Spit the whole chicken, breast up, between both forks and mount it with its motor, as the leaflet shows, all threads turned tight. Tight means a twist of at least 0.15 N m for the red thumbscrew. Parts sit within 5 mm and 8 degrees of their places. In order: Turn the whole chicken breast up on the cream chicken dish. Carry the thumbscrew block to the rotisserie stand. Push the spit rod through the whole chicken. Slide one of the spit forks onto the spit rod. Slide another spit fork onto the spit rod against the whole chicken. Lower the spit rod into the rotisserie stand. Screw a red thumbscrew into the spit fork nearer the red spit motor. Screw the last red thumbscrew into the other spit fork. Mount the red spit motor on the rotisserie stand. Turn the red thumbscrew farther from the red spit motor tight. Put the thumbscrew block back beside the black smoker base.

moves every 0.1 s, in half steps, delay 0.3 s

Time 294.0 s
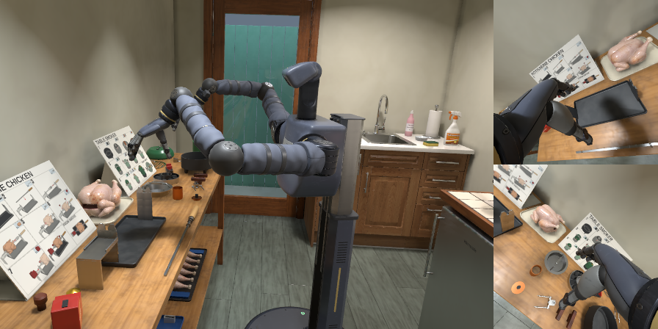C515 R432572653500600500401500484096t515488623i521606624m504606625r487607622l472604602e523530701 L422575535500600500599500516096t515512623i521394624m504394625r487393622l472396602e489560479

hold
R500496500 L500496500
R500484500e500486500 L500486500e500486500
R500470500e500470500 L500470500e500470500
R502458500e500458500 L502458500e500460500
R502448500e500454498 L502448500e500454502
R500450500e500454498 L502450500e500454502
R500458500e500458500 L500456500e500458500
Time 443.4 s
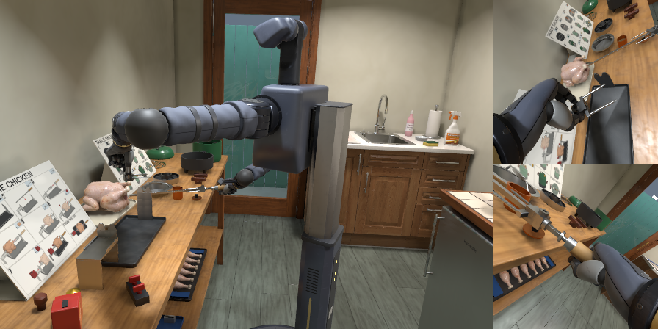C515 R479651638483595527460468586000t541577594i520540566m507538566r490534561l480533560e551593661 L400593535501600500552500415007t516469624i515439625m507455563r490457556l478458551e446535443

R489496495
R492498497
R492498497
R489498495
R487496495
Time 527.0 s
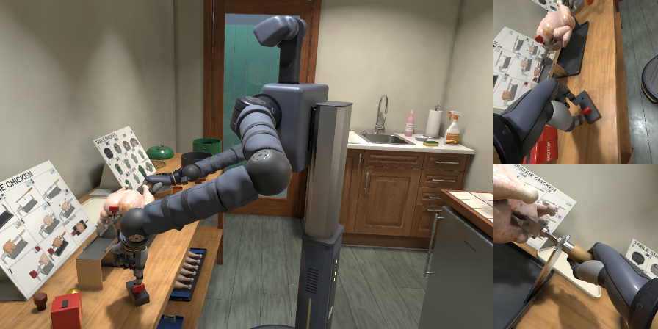C515 R397634586444580478420441490000t543576590i519538569m505536568r490534562l479532559e509588641 L434633450499600500550500413011t515472625i515435625m506457575r490460566l479461559e514551421

Re512514495 L504528500
Re512514495 L502516502
Re512514497
Re512514497
Re512514497
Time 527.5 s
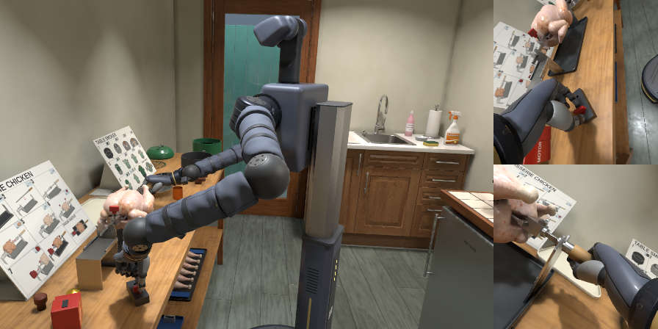C515 R397634586444580479420441490000t543577590i519538569m505536568r490534562l479532559e509588641 L435640451500600500551500414011t515472625i515435625m506457575r490460566l479461559e513554422

Re512512497
Re512514497
Re512514497 Lt500495500i499502501
Re512514497 Lt500494500i500503501
Re512512497 Lt500494500i500505500
Re512514495 Lt500494500i501507500
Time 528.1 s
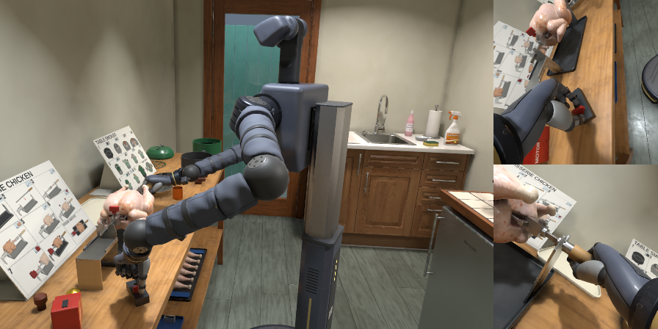C515 R397634586444580478420441490000t543577590i519538569m505536568r490534562l479532559e509588641 L435641451500600500551500414011t515472625i515435625m506457575r490460566l479461559e513554422

Re512514495 Lt500495500i501507500
Re512514497 L500500500t500495500i501506500
Re510512497 Lt500494499i501507499
Re512514497 Lt501490496i502511496m500500499r500500499
Re512514495 Lt502479491i504521490m500500497r500500497l500500498
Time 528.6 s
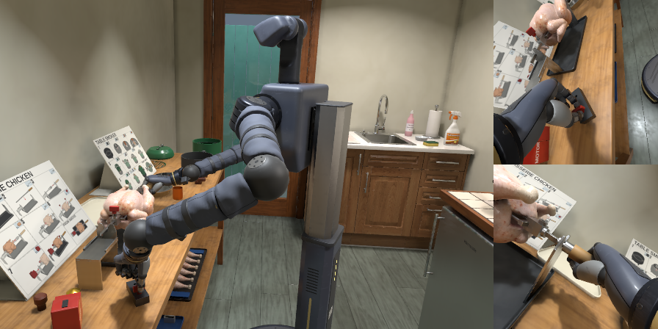C515 R397634586444580479420441490000t543577590i519538569m505536568r490534562l479532559e509588641 L435641451500600500551500414000t515464625i516442626m506457574r490460566l479461559e513554422

Re512514495 Lt504470485i506530484
Re512514497 Lt504471486i506528485m500500497r500500497l501500497
Re512514497 Li506528485m500500497r500500497
Re512512497 Lm500500497l501499497
Re512514497 L502498500m500500497r500500497
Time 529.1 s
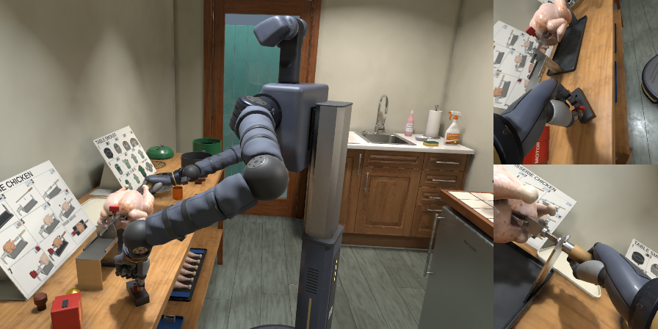C515 R397634586444580479420441490000t543577590i519538569m505536568r490534562l479532559e509588641 L435641451500600500551500414000t515462624i516445625m506457572r490460564l479461558e513554422

Re512514497
Re512512497 Lm500500497r500499497l500500498
Re512512497
Re512514495 L502496500m500500497r500499498l500499498
Re512514497 L502476502
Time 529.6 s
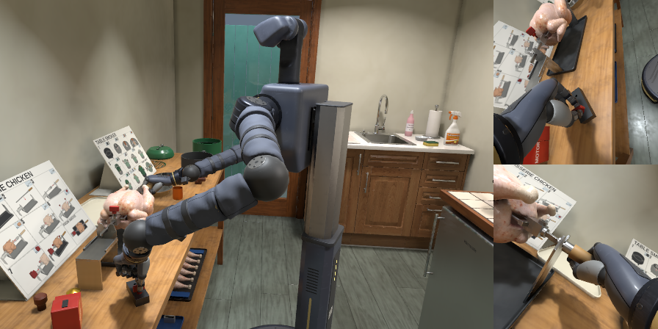C515 R397634586444580478420441490000t543577590i519538569m505536568r490534562l479532559e509588641 L435641451500600500551500414000t515461624i516445625m506457568r490460560l479460554e513554422

Re512514497 L502452502m500499498r499499499l500499499
R504494500e512512497 L502426502
Re510514495 L502404502
Re512514495 L502394502m500499499r500499499l500499499
Re510512497 L502394504
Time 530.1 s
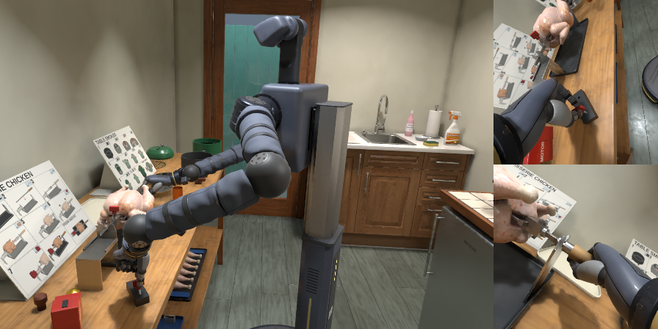C515 R397634586444580478420441490000t543577590i519538569m505536568r490534562l479532559e509588641 L434636451499600500551501414000t515461624i516445625m506456564r490459557l479459552e514552422

Re510512497 L497398514500494498500
Re512514497 L493406529500488498500
Re512514497 L486434560500478500500
Re512514497 L479464587500468500500
Re512514495 L474478599500464500500
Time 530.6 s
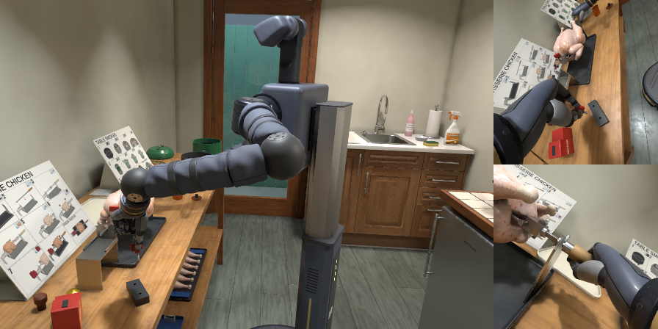C515 R397634586444580479420441490000t543577590i519538569m505536568r490534562l479532559e509588641 L434608452500600500553500415000t515461624i516445625m506454563r490458556l478458551e520541421

Re512514495 L476480599500462500500e449464493
Re512514497 L478482599500462500500e439490492
Re512514497 L478482597502464500500e427514493
Re512514497 L476482595502462502500e409524497
Re512514497 L474482597500460504500e386522506
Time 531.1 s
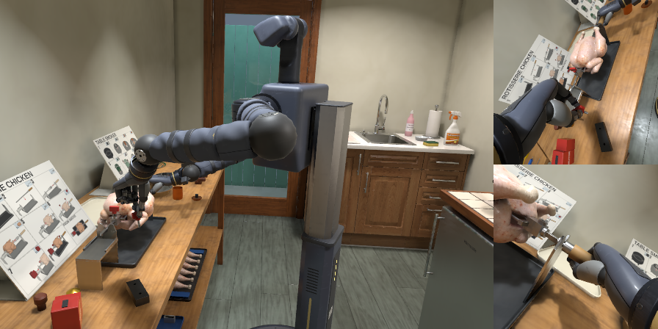C515 R397634586444580479420441490000t543577590i519538569m505536568r490534562l479532559e509588641 L429597474500600499574499433000t515461624i516445625m506454563r490458556l478458551e513531420

Re510512497 L474484601503460506500e363516518
Re510512497 L472488603505460506500
Re512514495 L470492604505460508500
Re512514495 L474496603503460512500
Re510512497 L479498605505460514500
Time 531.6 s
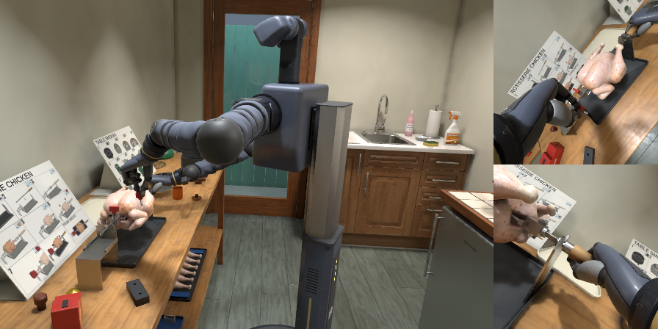C515 R397634586444580479420441490000t543577590i519538569m505536568r490534562l479532559e509588641 L423593501499600500593501463000t515461624i516445625m506454563r490458556l478458551e485536421

Re510512497 L479500605505460514500
Re510514497 L477502605506460516500
Re512514497 L477502605506462516500e395506656
Re510512497 L479504605506462516500e420510657
Re510512495 L479502605506462516500e442518655
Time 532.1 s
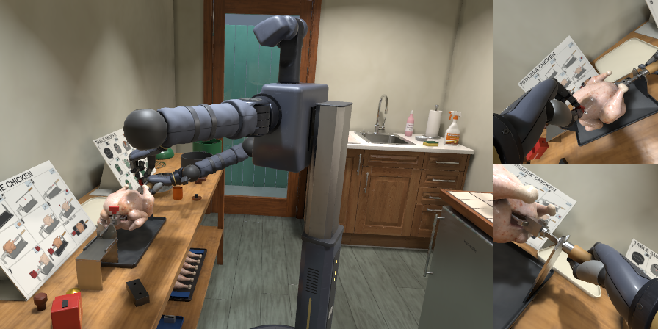C515 R397634586444580479420441490000t543577590i519538569m505536568r490534562l479532559e509588641 L415592529488599502599512500000t515461624i516445625m506454563r490458556l478458551e442535448

Re512514495 L479516589505470514500e465526628
Re512514497 L480536562503480510500e485530588
Re510512497 L483546532503488506500e495530549
Re510512497 L487540509
Re512514497 L492528499
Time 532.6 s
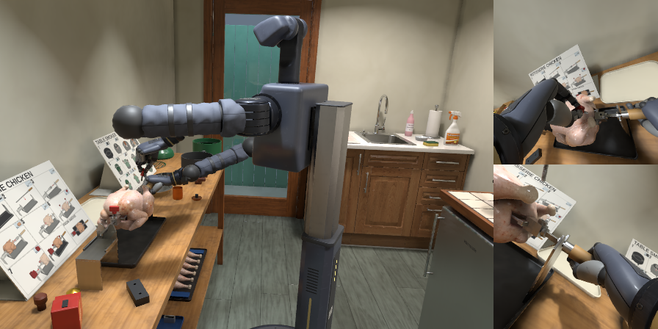C515 R397634586444580479420441490000t543577590i519538569m505536568r490534562l479532559e509588641 L408594557474597501591524534000t515461624i516445625m506454563r490458556l478458551e423540488

Re512514497 L498512500
Re512514495
Re510514495 L502498502
Re510512497
Re510512497
